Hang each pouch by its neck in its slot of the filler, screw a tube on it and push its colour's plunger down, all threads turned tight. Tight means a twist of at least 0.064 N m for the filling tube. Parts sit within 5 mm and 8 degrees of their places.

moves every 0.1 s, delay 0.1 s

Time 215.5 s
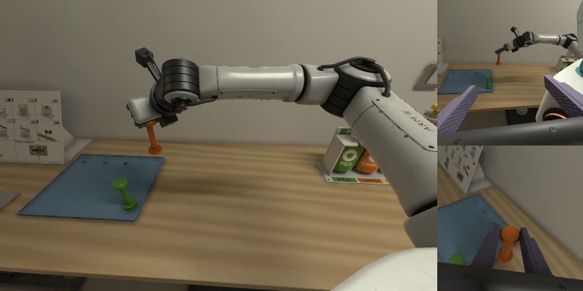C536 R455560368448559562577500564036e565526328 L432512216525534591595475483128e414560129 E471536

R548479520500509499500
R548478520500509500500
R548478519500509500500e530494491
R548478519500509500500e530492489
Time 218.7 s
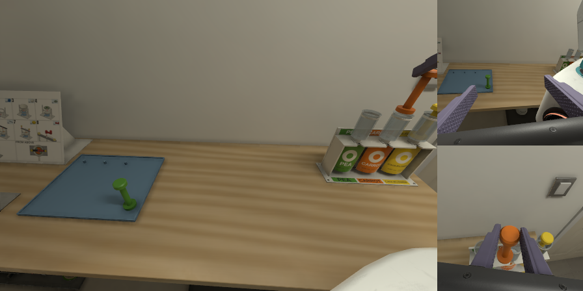C536 R641530369528559576594499466036e630551275 L432512216525534591595475483128e414560129 E471536

R522501504500504500500
R511501505
R504501505
R501501503
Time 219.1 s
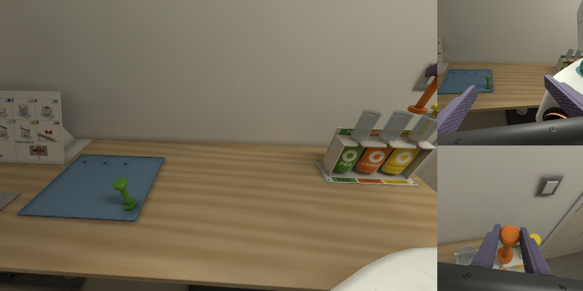C536 R647530371530559574593499463036e630550275 L432512216525534591595475483128e414560129 E471536

hold
hold
hold
R500501506
R500502512
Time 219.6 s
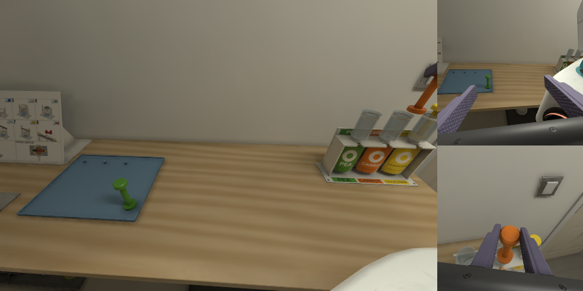C536 R647531372530559575593499463036e630550276 L432512216525534591595475483128e414560129 E471536

R500503514
R500504513
R500507508
R500509504
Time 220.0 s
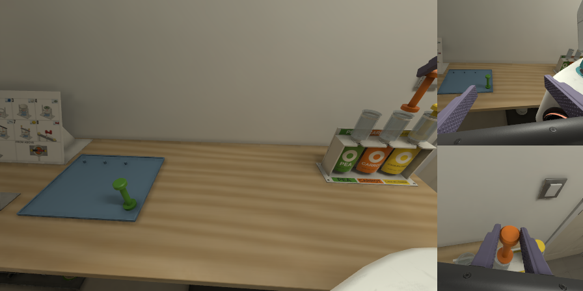C536 R647532377531560574593499463036e629548277 L432512216525534591595475483128e414560129 E471536

R500511501
R500514500
R500520500e501512491
R500526500e502512487
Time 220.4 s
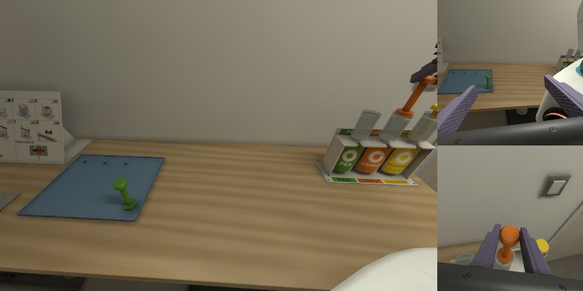C536 R647538378531559574593499462036e630551274 L432512216525534591595475483128e414560129 E471536

R500530501e502512484
R500532500500500500500e502511483
R500527500e501510486
R500522500
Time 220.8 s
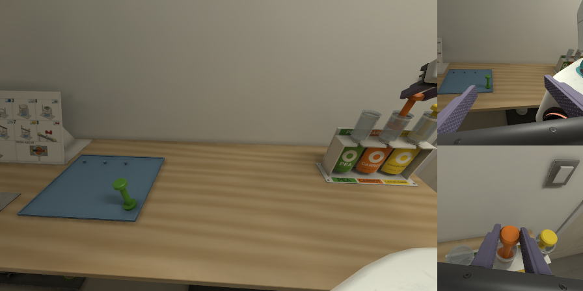C536 R647551378531559575593499462036e631556267 L432512216525534591595476483128e414560129 E471536

R499515500
R500510499
R500505499
hold
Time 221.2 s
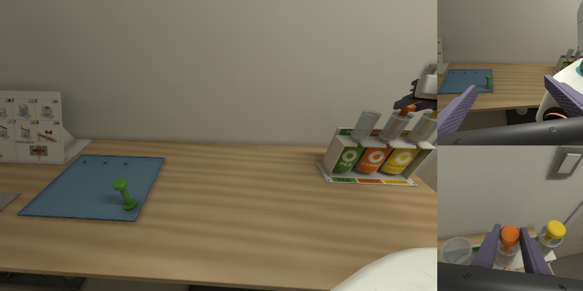C536 R647557378531559575593500462036e631558264 L432512216525534591595475483128e414560129 E471536

hold
R501502500499500500514
R501500500
hold
hold
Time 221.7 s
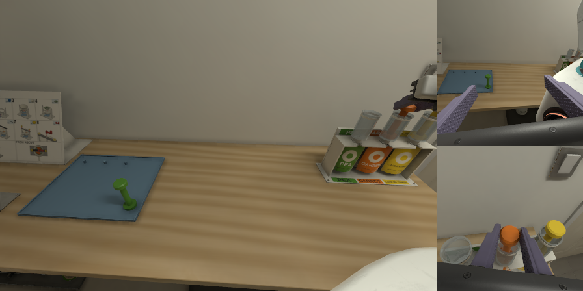C536 R647557378531559575593499462048e631558264 L432512216525534591595475483128e414560129 E471536

hold
hold
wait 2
R499497499
R498494497
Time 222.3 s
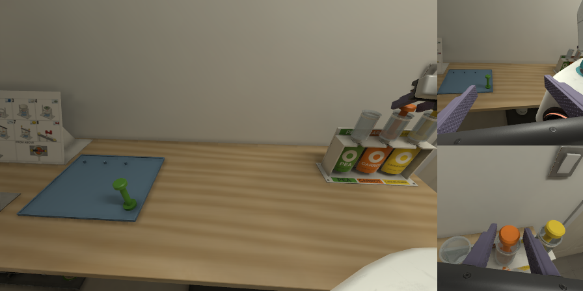C536 R647557378531559575593499462050e631557265 L432512216525534591595475483128e414560129 E471536

R496489494
R492485492500499500500
R483484491500497500500
R474486491500496500504e499502503
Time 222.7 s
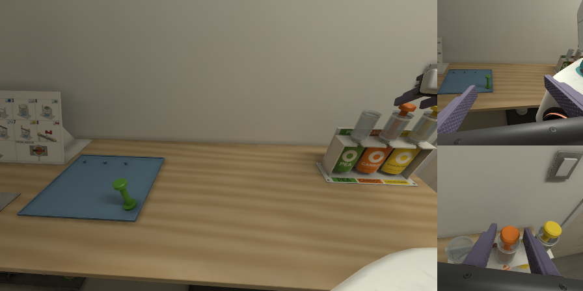C536 R644551375530559575593499464050e631557265 L432512216525534591595476483128e414560129 E471536

R464491492500494500500e499503503
R455497494500492501500e500501500
R449502495500490501500e499501502
R445504496500489500500
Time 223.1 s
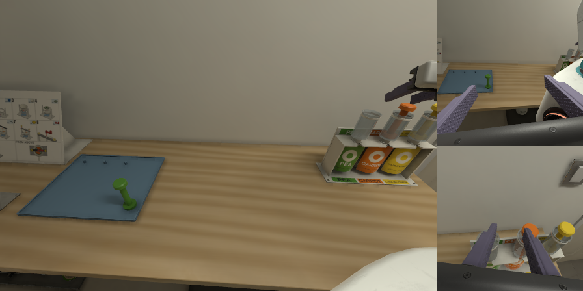C536 R627548372522559578596499473054e631557266 L432512216525534591595476483128e414560129 E471536

R444505497500488500500
R443505497499488501500
R443505497500489501500e499496509
R443505497500489500500e498496513
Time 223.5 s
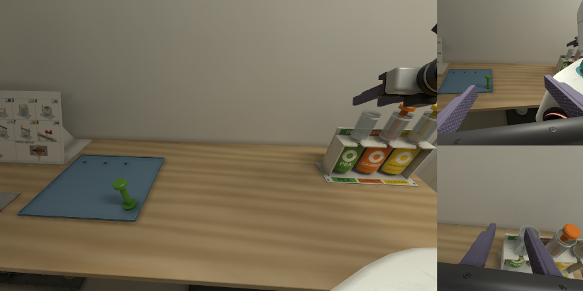C536 R602550371508559580599500490054e631556268 L432512216525534591595476483128e414560129 E471536

R443505496500488500500e497493515
R443505496500488501500
R443505496500488501500
R444505496500489500500
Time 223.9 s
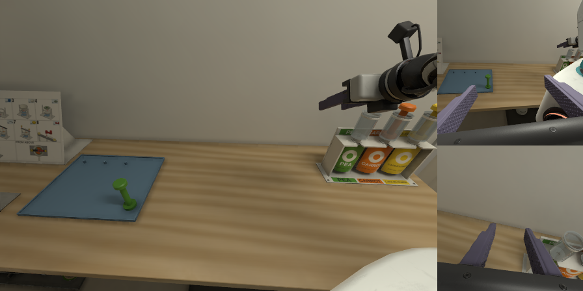C536 R580552369496558581600500505054e630553273 L432512216525534591595476483128e414560129 E471536

R443505496500489500500
R443505496500488501500
R444505495500488501500
R444505495500489500500
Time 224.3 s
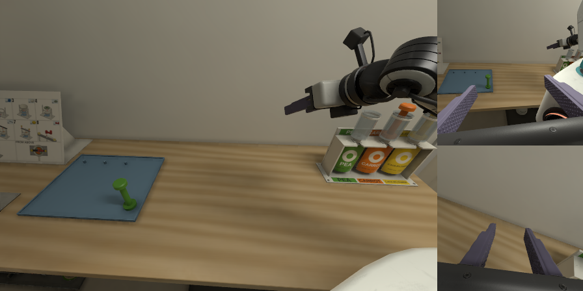C536 R552555367481558579597500524054e626544285 L432512216525534591595476483128e414560129 E471536

R443505495500489500500
R443505495500488501500
R445506494500488501500
R446508492500489500500e478481527
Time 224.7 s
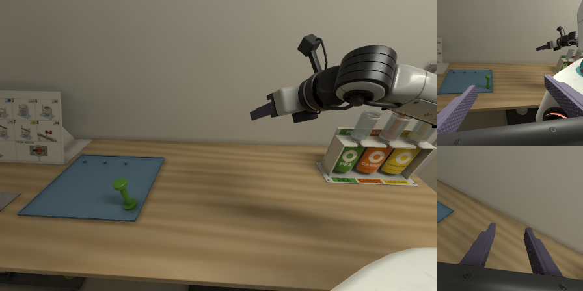C536 R527557365468558574592500540054e618535299 L432512216525534591595476483128e414560129 E471536

R446511489500489500500
R447512487501489501500
R449517485500488501500
R449518484500488500500
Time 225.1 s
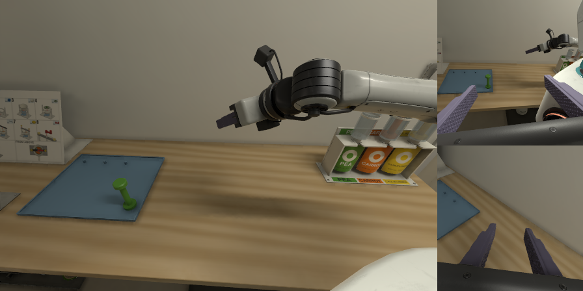C536 R503562360455558568584500555054e606529311 L432512216525534591595475483128e414560129 E471536

R449518483500489500500e466492524
R449518482500489501500e466492521
R450518483500488501500
R450518483500488500500
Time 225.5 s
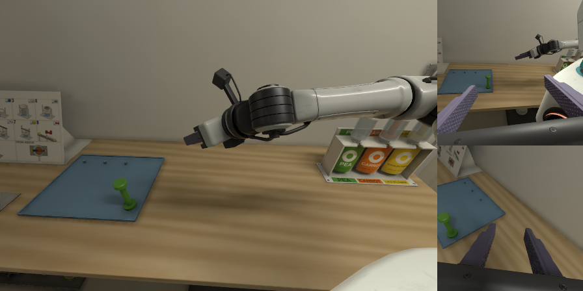C536 R480570353444558560573500568054e591526321 L432512216525534591595476483128e414560129 E471536

R450518483500489500500
R450519483500489501500e460504514
R450518483500489501500e461506512
R451518483500489500500e461508510
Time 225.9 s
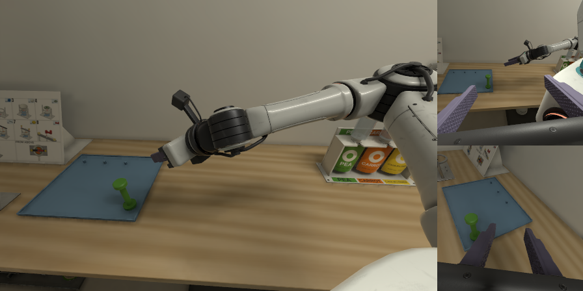C536 R458579346435558549561500580054e572528328 L432512216525534591595476483128e414560129 E471536

R454518484501489500500e463510507
R460519486501491501500e467509504
R469517489500493501500e474510502
R478514492500495500500e481510501
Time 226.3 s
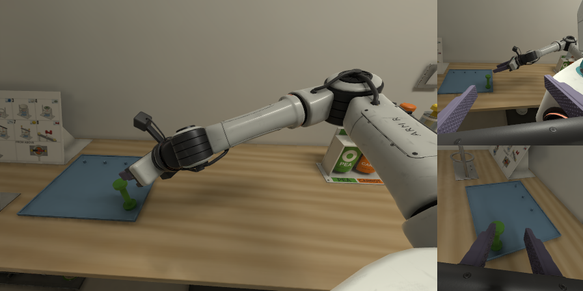C536 R439587339428558539548500588054e557532330 L432512216525534591595476483128e414560129 E471536

R487510496500497500500e491506501
R494507499
hold
R500501500
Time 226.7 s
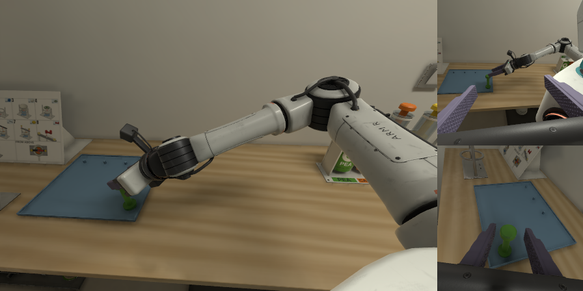C536 R434591338427558537545500589054e554534330 L432512216525534591595476483128e414560129 E471536

hold
hold
R498503501
R495507502
R491512504500499500500
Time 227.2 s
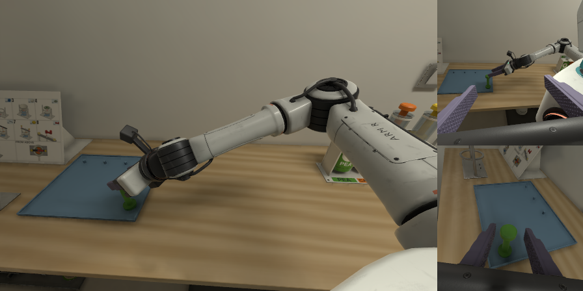C536 R433592338427558537545500589054e553536330 L432512216525534591595476483128e414560129 E471536

R489516506
R489516505
R490513504
R493508503
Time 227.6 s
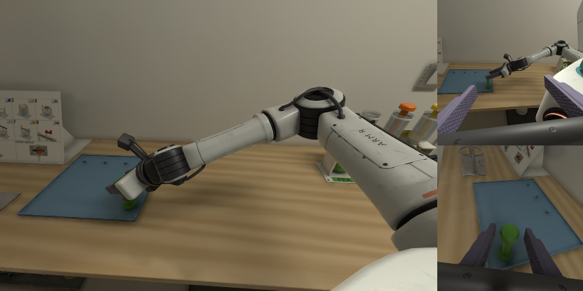C536 R428598340427558536544500590054e548540330 L432512216525534591595475483128e414560129 E471536

R497504501
hold
hold
R500500501500500500460
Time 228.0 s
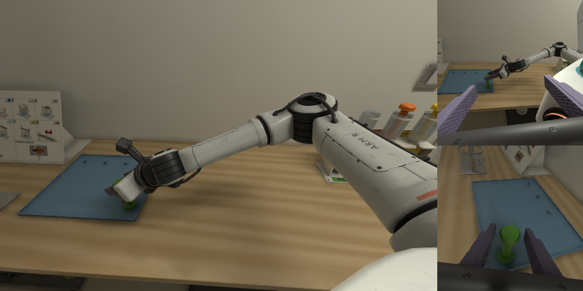C536 R427600340427558536544500590054e548541330 L432512216525534591595475483128e414560129 E471536

R500500501500500500460
R500500500500500500460
R500500500500500500460
R500500500500500500490
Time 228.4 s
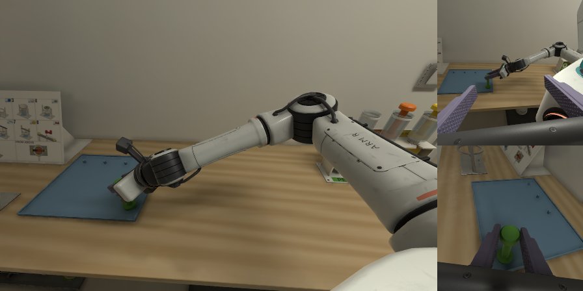C536 R427600341427558536544500590036e548541330 L432512216525534591595476483128e414560129 E471536

R500500500500500500490
R500500500500500500490
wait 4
R500497500
R501493500e501493500
R505488501500501500500e503490500
R510485503500503500500e509490501
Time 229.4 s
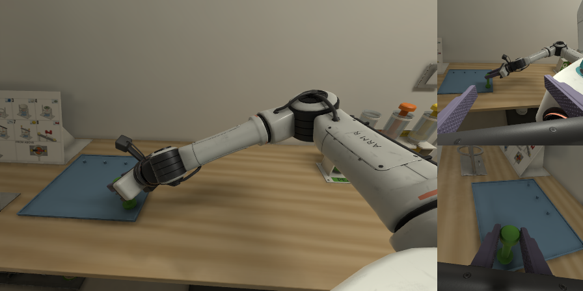C536 R428597341427558537545500589036e549539330 L432512216525534591595475483128e414560129 E471536

R519481506500504500500e517488501
R527478509500506500500e525486501
R537480511500508500500e530486499
R545481513500509500500e536488497
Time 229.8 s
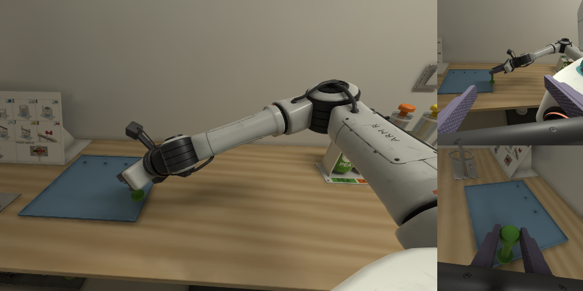C536 R440589344430557543553500585036e559533330 L432512216525534591595475483128e414560129 E471536

R549483515500510500500e540491495
R551483515500510500500e542493493
R551484515500511499500e541494491
R551483516500511499500e540494488
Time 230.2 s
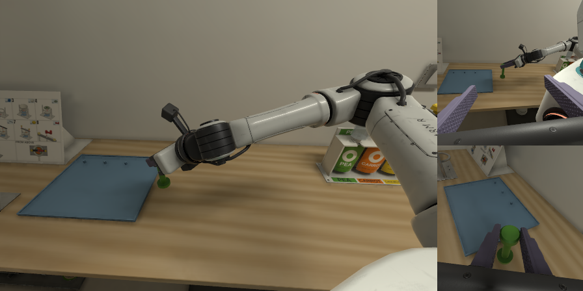C536 R462581351438557553565500576036e577530327 L432512216525534591595475483128e414560129 E471536

R551484515500511500500e541496485
R551483515500511500500e541498483
R552484515500511499500e540498480
R552483516500511499500e538500478
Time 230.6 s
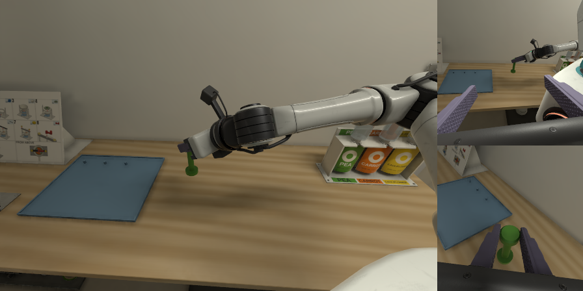C536 R485574357447557563576500565036e595529319 L432512216525534591595475483128e414560129 E471536

R551483515500511500500e537503476
R551483515500511500500
R552484515500511499500
R552483514500511499500
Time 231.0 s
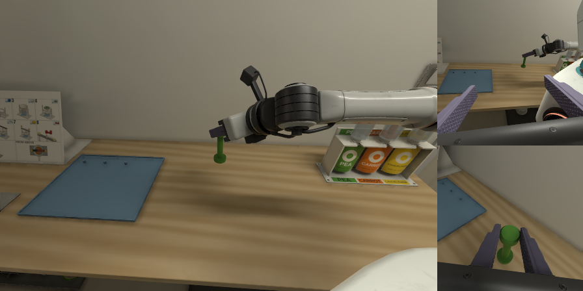C536 R507566363458558570586500551036e610532308 L432512216525534591595475483128e414560129 E471536

R552483512500510500500
R552483510500510500500
R553483507500511500500
R553483505500511499500
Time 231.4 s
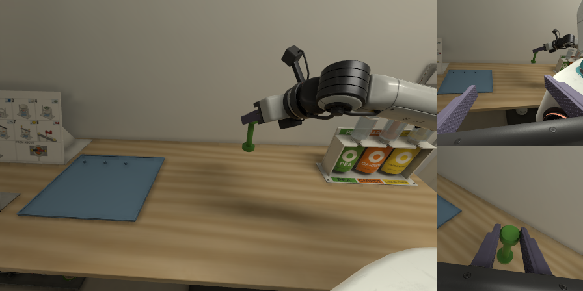C536 R531559367469558576593500537036e621538295 L432512216525534591595475483128e414560129 E471536

R553483503500511499500
R553483503500511500500
R553483502500511500500e511517478
R553483502501511500500e507515481
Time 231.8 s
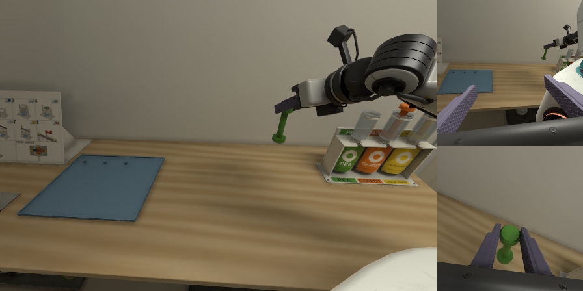C536 R554551368482558580598500522036e627545284 L432512216525534591595475483128e414560129 E471536

R553483502500511499500e505515486
R554483502500511499500e504511487
R554483502500511500500e502509490
R554483501500511500500
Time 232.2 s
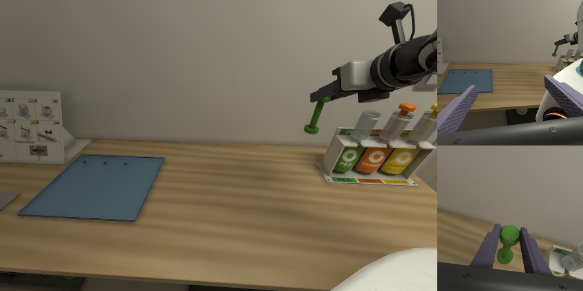C536 R578544369495558581600500506036e629550278 L432512216525534591595475483128e414560129 E471536

R553483501500511499500
R553483502500511499500
R554483502500511500500
R552484501501511500500
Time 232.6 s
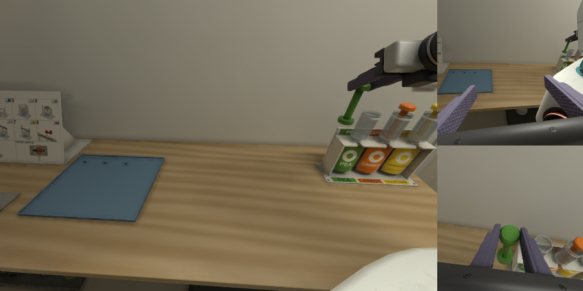C536 R602536369508558581600500490036e630552275 L432512216525534591595475483128e414560129 E471536

R547486503501510499500e499501502
R540489506500508499500
R530493508500506500500
R521496508501505500500
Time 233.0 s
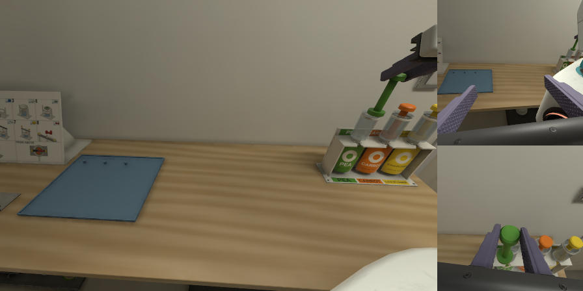C536 R620532371518558579598500478036e629551276 L432512216525534591595475483128e414560129 E471536

R511498507501503499500
R504500506
hold
hold
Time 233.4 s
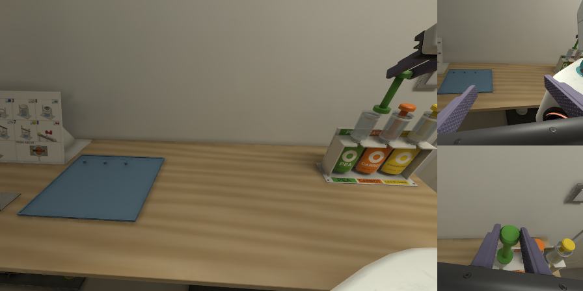C536 R623531373520557579597499476036e629550277 L432512216525534591595475483128e414560129 E471536

hold
R500501505
R500501511500500501500
R500503513
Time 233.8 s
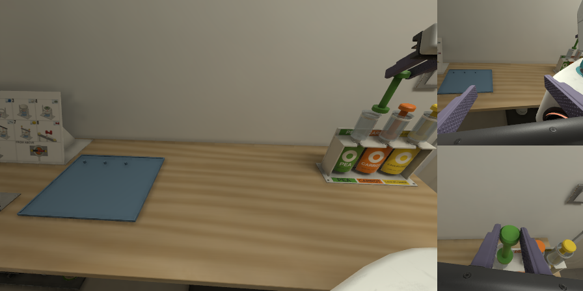C536 R623532376520558579597500476036e629550277 L432512216525534591595475483128e414560129 E471536

R500504512
R501506508
R501508504
R500511501
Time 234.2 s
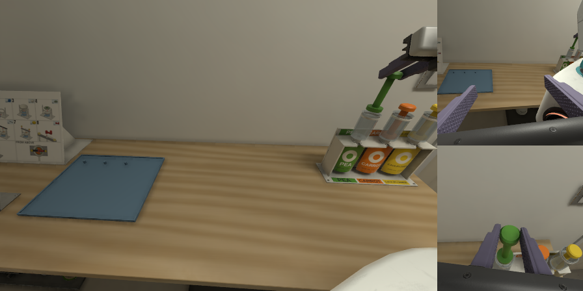C536 R623534380520558579597500476036e629549277 L432512216525534591595475483128e414560129 E471536

R500514500
R500520500e501510492
R500527500
R500530500
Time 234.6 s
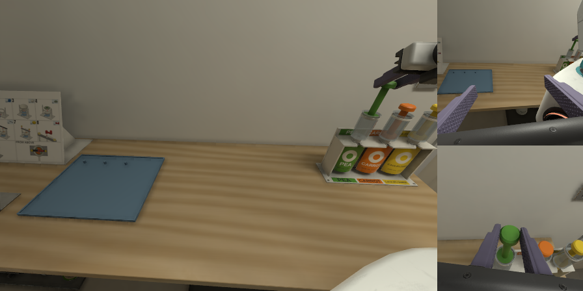C536 R623543380520557579597500476036e630553273 L432512216525534591595475483128e414560129 E471536

R500531500
R500527500
R500522500
R500516499e500506493
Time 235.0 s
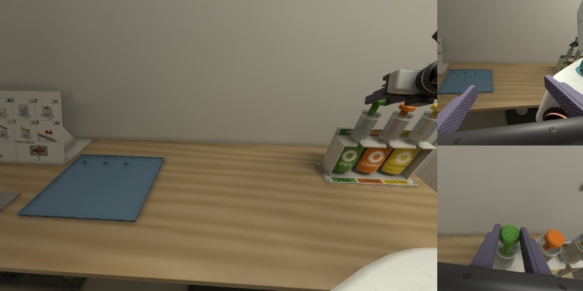C536 R623555380520557579597500476036e631557266 L432512216525534591595475483128e414560129 E471536

R500510499e499505498
R500504500
hold
hold
R500501501499500500514
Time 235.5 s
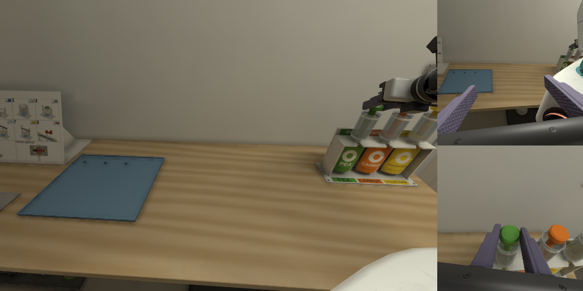C536 R623557380520557580597500476036e631558266 L432512216525534591595475483128e414560129 E471536

R500500501
hold
hold
hold
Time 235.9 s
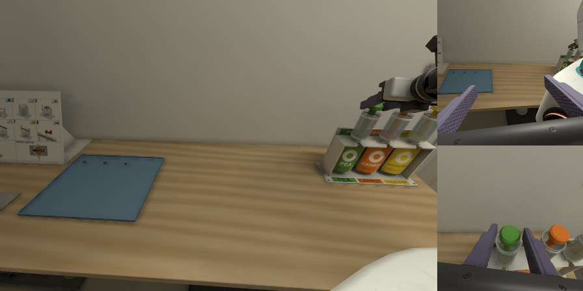C536 R623557380520558579597499476050e631557266 L432512216525534591595475483128e414560129 E471536

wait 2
R500497498
R499493496
R500488492
R501485488
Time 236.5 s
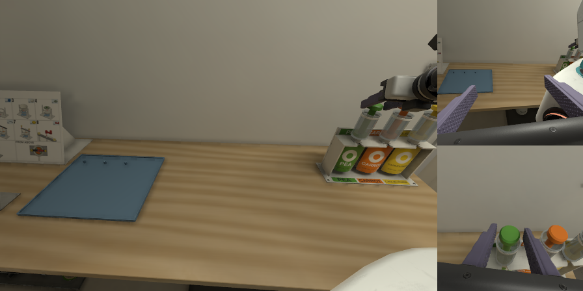C536 R623555378520558579597499476050e631557266 L432512216525534591595475483128e414560129 E471536

R506485483500498501500
R512486478500497500500
R520491472500495500500e498516484
R525497469500494500500
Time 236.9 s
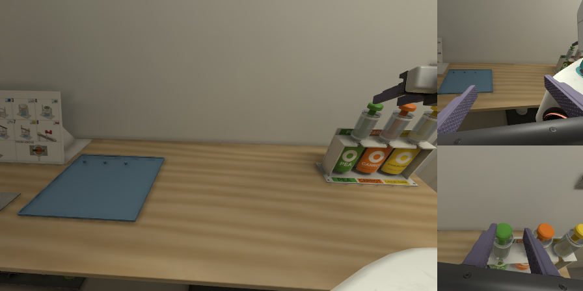C536 R626548370517558580598499479050e630561261 L432512216525534591595475483128e414560129 E471536

R529501468500493500500
R531503469500493500500e496516478
R527504473500494500500e495515485
R521503478500496500500
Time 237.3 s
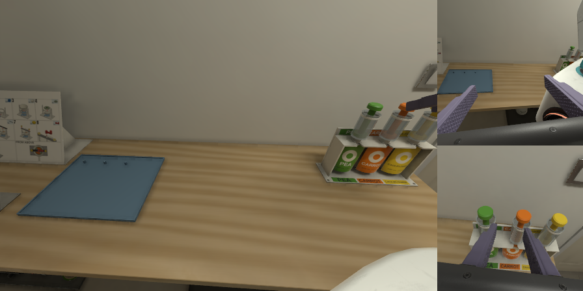C536 R639549356509557582599500490050e628568252 L432512216525534591595476483128e414560129 E471536

R514502485500497500500
R509501492
R505501497
R501501499
